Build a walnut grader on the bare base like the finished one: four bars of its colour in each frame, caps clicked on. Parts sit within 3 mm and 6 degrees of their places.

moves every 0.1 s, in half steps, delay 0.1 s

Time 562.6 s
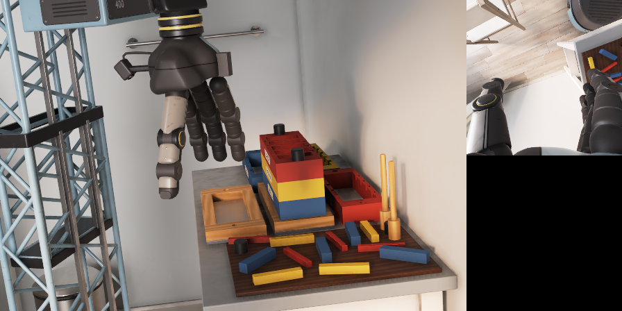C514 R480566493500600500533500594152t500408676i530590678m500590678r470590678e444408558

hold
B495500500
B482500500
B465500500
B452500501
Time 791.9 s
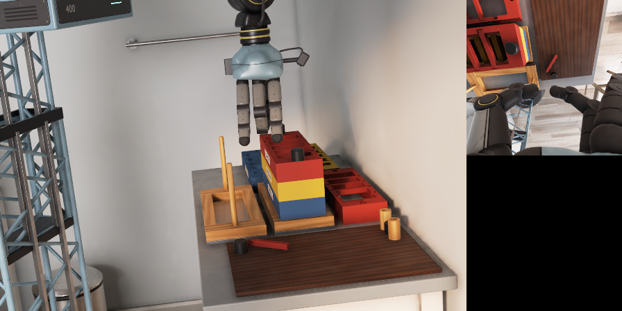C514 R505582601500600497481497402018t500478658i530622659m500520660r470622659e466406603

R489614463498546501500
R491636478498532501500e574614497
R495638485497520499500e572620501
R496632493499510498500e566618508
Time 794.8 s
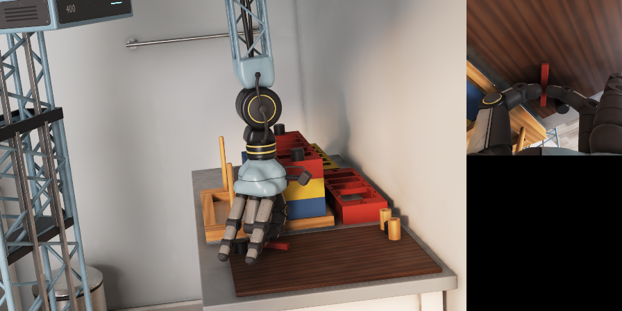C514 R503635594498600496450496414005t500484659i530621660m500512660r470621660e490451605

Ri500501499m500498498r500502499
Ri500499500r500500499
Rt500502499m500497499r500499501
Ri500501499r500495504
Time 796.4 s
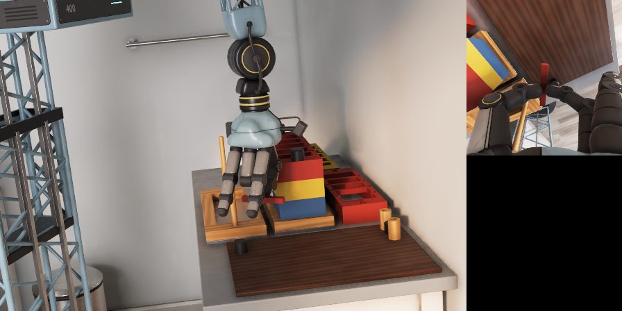C514 R501606596500600495465495406005t500484658i530613667m500512660r470614666e480423607

R476434528499434503500e472434520
R476460528499430503500
R478476528498430501500
R483484528498432501500
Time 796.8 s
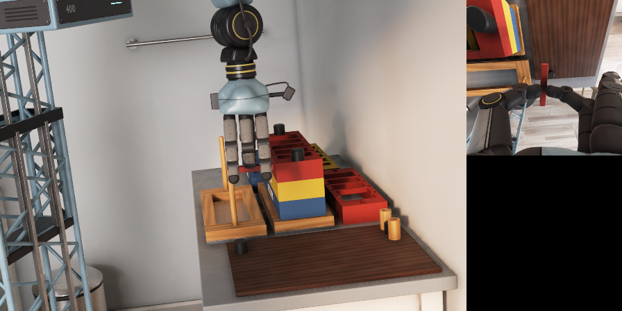C514 R496595601502600494511494401005t500484658i530613667m500512660r470614666e478412614

R488488530498432501500
R494486528498432501500
R501486529498432501500e532492583
R505486529500434500500e533496591
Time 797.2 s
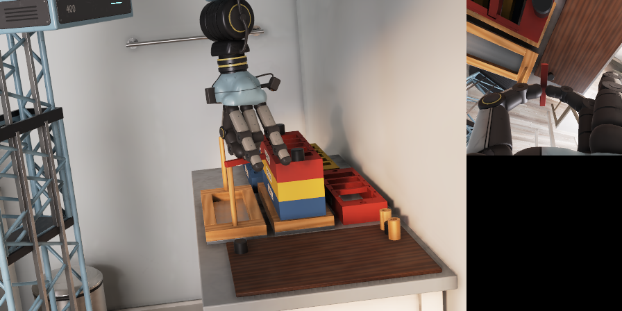C514 R495592606505600494556492417005t500484658i530613667m500512660r470614666e483409628

R511488532500432500500e531500587
R517486530497432499500e522498572
R520486528497432499500
R523486529499434498500
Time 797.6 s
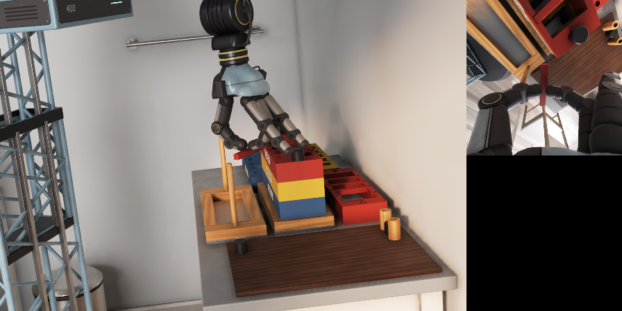C514 R498590612508600496587492452005t500484658i530613667m500512660r470614666e488409643

R528486531499432498500e507496546
R533486531499432498500e506496544
R537486531499432498500e502494535
R542486531501432497500e499492525
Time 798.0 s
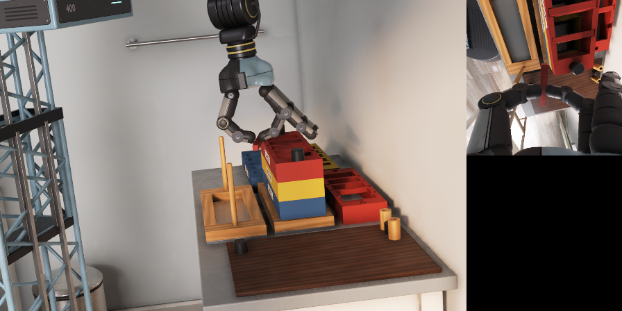C514 R504587619510600500600490498005t500484658i530613667m500512660r470614666e489407651

R545486529501432497500e499494525
R548484530501432497500e502496526
R554486534501432497500
R558486532501434497500
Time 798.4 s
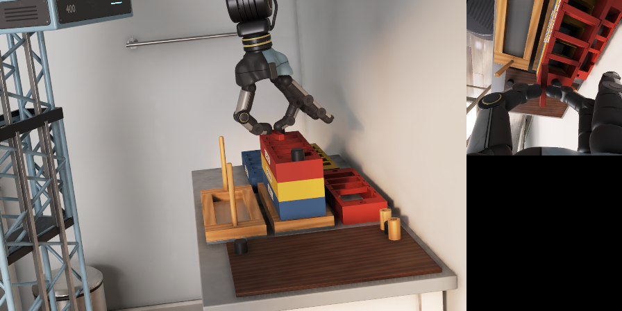C514 R514584625510599505589489544005t500484658i530613667m500512660r470614666e489406657

R565486533502434499500
R569484533502432499500
R577486534501432497500
R584488535501432497500
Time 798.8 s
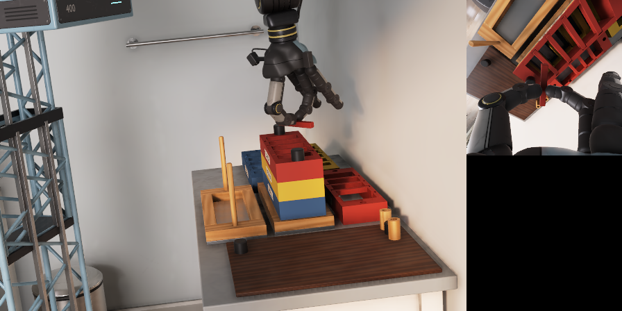C514 R527581632507599510559487580005t500484658i530613667m500512660r470614666e491409665

R588498535502432499500
R593514535502432499500e527546518
R588548535502436499500e537568502
R578584528502444499500
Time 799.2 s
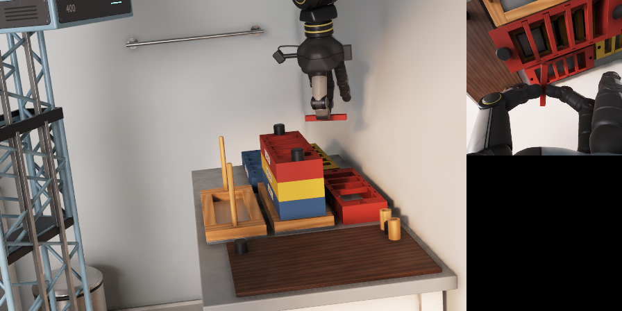C514 R545584639502599514516486598005t500484658i530613667m500512660r470614666e496418669

R561614524502456499500
R542632517501468497500
R525634510501482497500e538616473
R511630504501492497500
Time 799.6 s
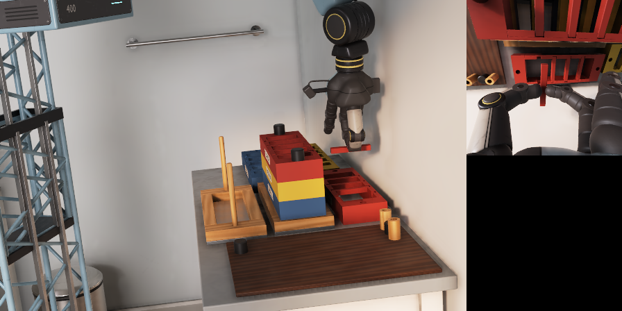C514 R554608644497599515491485599005t500484658i530613667m500512660r470614666e506442668

R504606500
R498578501
R500542500
R498518496
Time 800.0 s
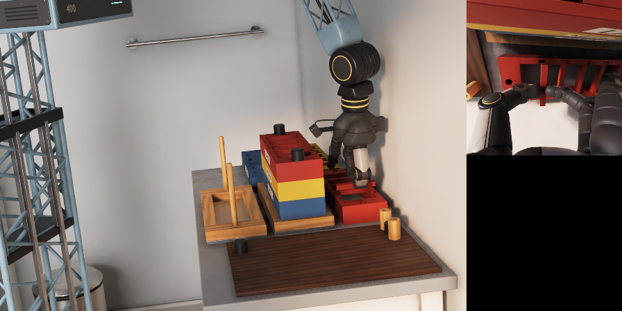C514 R555625644498599515490485598005t500484658i530613667m500512660r470614666e509456665

hold
hold
hold
hold
hold
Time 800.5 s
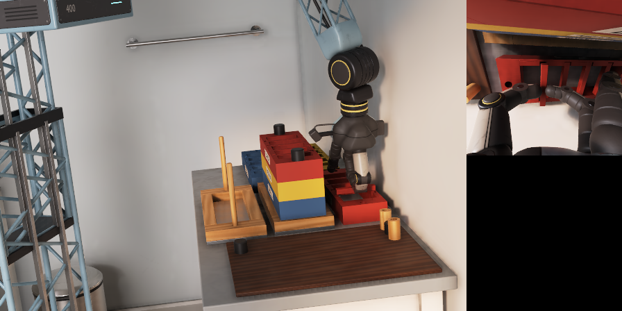C514 R555626643498599515491485598005t500484658i530613667m500512660r470614666e509456665

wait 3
R498504501500498500500
R498508501
R497508499
R500504496
R501502497497500499500
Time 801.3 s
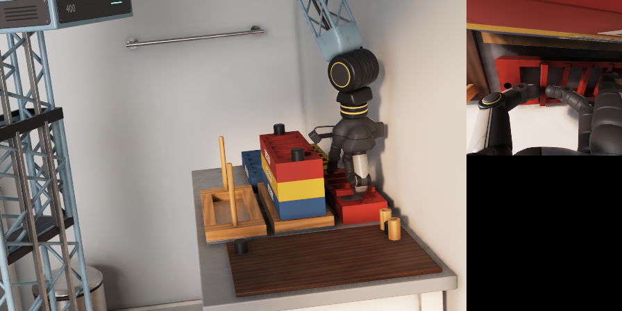C514 R555627643498599515490485598005t500484658i530613667m500512660r470614666e509457664

R501502502493500499500
R498504505488500499500
R498502505487500500500
R499502503491500500500
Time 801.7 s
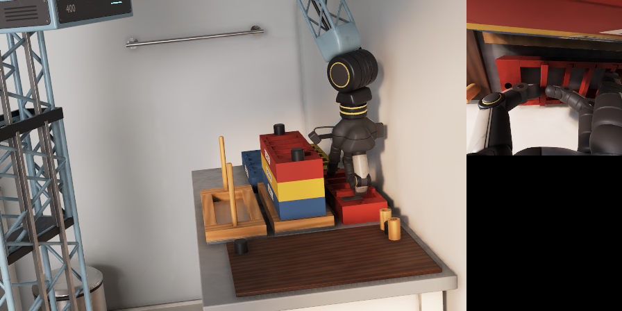C514 R555628643499600509490490599005t500484658i530613667m500512660r470614666e509458670

R501502502
R499504498
R499506498t500501500i500505496r500504497
R499504498i500502499m500499500r500501499
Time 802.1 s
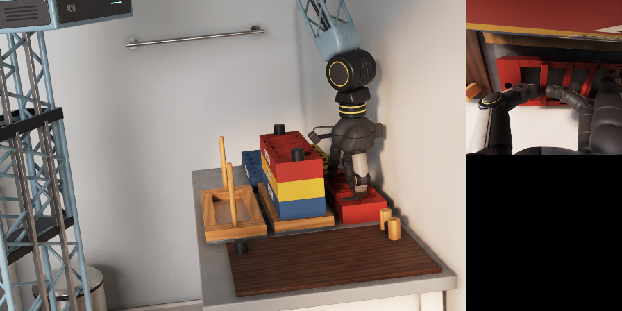C514 R555628644499600507490493599005t500484658i530613667m500512660r470614666e509459672

Rt500499500i500501500m500501500r500499500
Rr500499501
Rt500498500m500502500
Rt500496500i500505496m500505500r500505496
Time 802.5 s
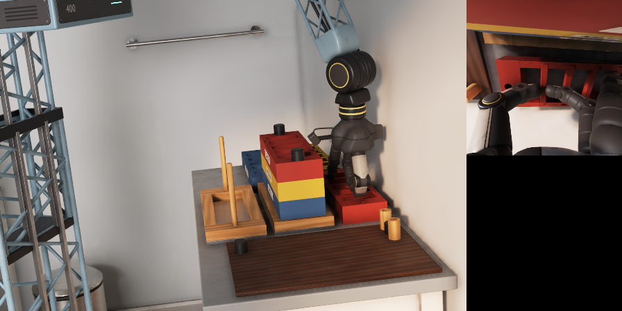C514 R555629644499600507490493599006t500483658i530614666m500513660r470615665e509459672

Ri500507494m500506500r500507494
Ri500509492r500505495
Ri500508493r500508493
Ri500509492r500508493
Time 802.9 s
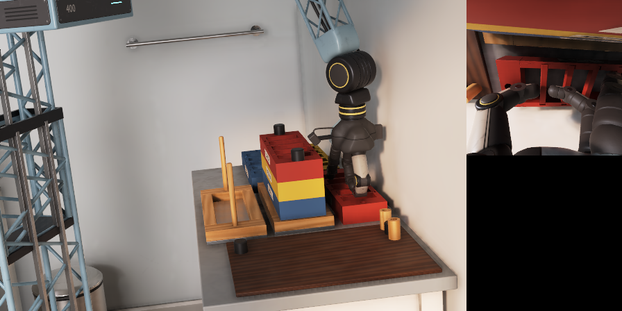C514 R555629644499600507490493599015t500480658i530617664m500518660r470617664e509459672

Ri500507494r500507494
hold
Ri500504496r500503497
Ri500502498
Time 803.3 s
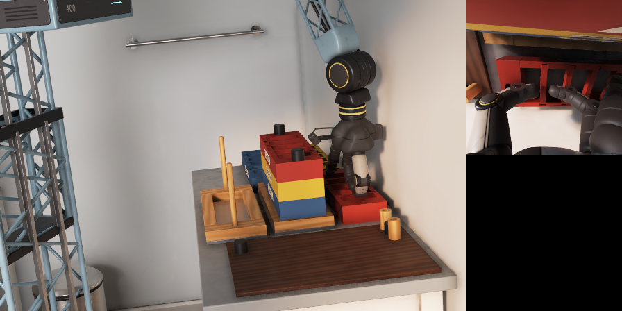C514 R555629644499600507490493599016t500480658i530623659m500519660r470622659e509459672

Ri500502498r500503497
Ri500504497
R500492500
R500478500i500502498
R497458499e493458499
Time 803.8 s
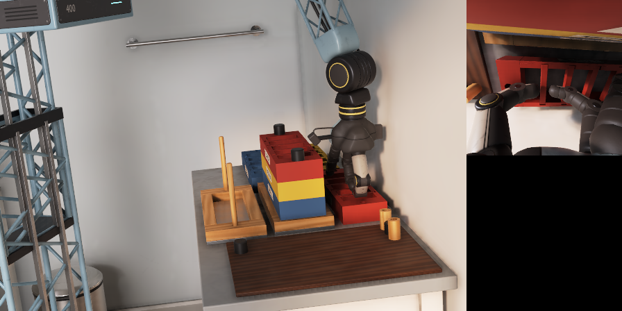C514 R555628644499600507490493599016t500479658i530625657m500519660r470622659e509457672

R490440498e489442501
R481444498e488442499
R472468498
R472492498
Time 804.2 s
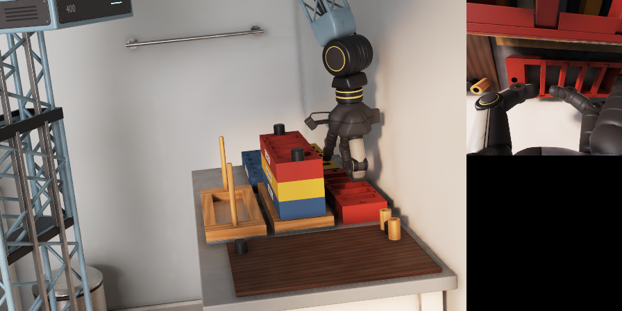C514 R552617643499600507490493599016t500479658i530625656m500519660r470622659e507447671

hold
hold
hold
hold
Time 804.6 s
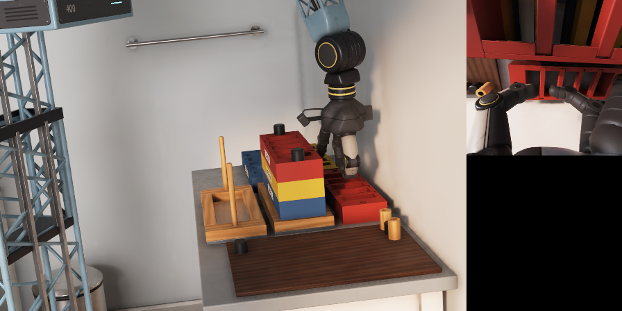C514 R550617643499600507490493599016t500479658i530625656m500519660r470622659e507446671

Rt500499500i500499501
Rt500492508i500495505m500508507r500499501
Rt500472518i500484512m500530518r500490507
Rt500446520i500474517m500549519r500478514
